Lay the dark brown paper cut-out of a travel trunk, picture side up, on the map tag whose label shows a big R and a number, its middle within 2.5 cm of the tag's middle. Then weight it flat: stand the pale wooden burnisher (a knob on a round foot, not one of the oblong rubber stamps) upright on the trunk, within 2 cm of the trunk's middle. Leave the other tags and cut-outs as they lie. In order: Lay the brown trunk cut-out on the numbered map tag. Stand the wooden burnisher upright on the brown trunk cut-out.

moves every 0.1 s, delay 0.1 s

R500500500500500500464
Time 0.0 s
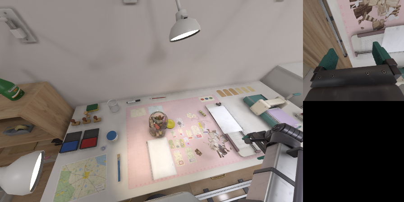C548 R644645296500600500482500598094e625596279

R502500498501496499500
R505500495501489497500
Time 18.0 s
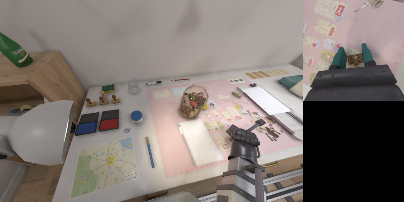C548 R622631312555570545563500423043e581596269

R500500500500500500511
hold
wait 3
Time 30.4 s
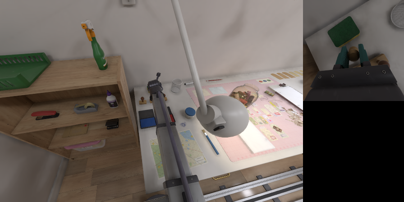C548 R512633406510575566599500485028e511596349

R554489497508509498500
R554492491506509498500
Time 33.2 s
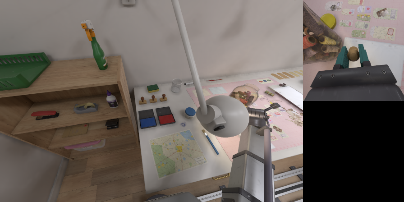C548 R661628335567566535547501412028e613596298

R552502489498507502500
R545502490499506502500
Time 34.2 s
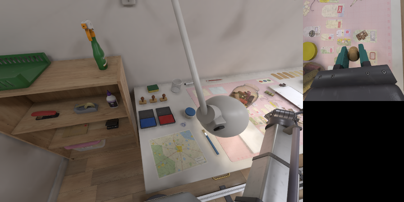C548 R690630328568569525534500406028e639596299

R511501497498501501500
R520503495497501502500
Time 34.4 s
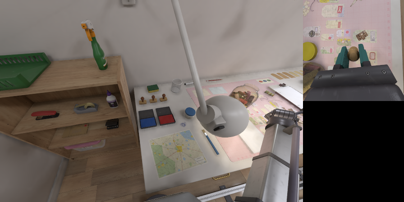C548 R691630328568569524533500406028e640596299

R526504493497501502500
R531506492495500503500
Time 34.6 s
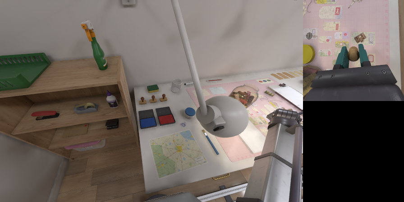C548 R695631327567571522533499405028e644596299

R530506493494499504500
R521507495494497505500
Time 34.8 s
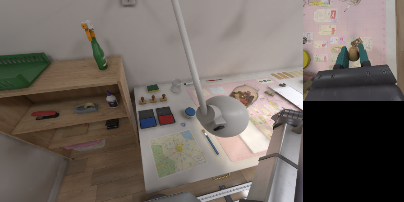C548 R701632325566573520533496406028e650596299

R510509498494496507500
R504509500496498507500
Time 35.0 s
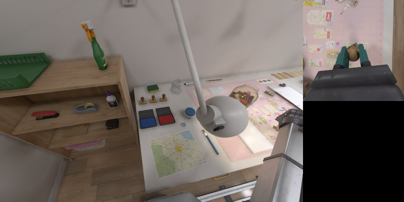C548 R706634324563576518535493406028e657596299

R503508501497500507500
R502506500498500505500
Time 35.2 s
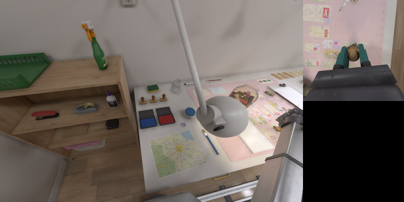C548 R707635324558580516537492407028e660596300

R501504500499500503500
R500503500500500503500
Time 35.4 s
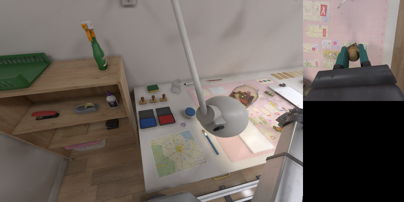C548 R708637324555583515537492408028e662596301

R501503501499500503500
R501502500499500503500
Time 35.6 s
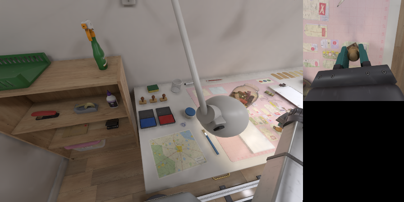C548 R708637324553584515537493408028e663596301

R501501500
R500501500500500501500
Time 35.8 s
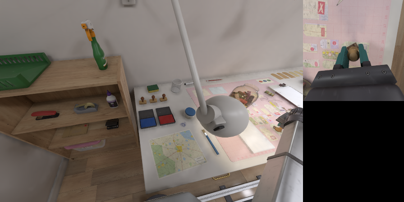C548 R708638324551585514537492408028e664596302

hold
hold
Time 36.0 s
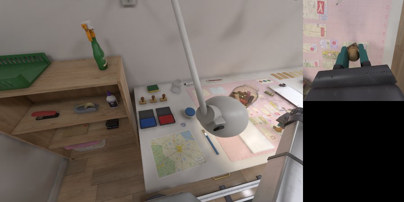C548 R708638324550585514538493408028e664596302

R500501500500500500532
hold
hold
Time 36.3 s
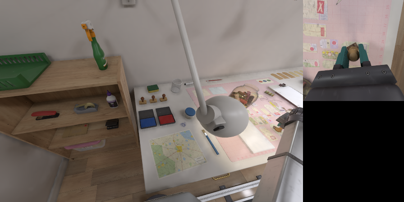C548 R708638324550585514538493408028e664596302

hold
hold
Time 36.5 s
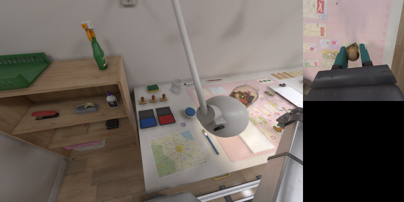C548 R708638324550585514538493408038e664596302

hold
hold
